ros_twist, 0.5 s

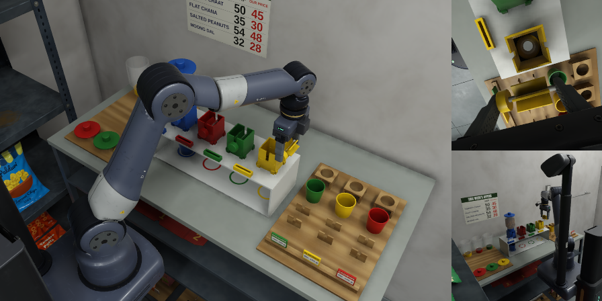R 535 -238 247, 0 0 -100, 100 0 0, 81. Base. Camera -264 -594 1053, 59 42 -69, 58 -81 1

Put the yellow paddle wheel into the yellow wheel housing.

twist: {linear: {x: 0.026, y: 0.101, z: -0.021}, angular: {x: -0.01, y: 0.00, z: 0.00}}
gripper: {position: 0.076}
cmd_vel: {linear: {x: 0.000, y: 0.000}, angular: {z: 0.000}}
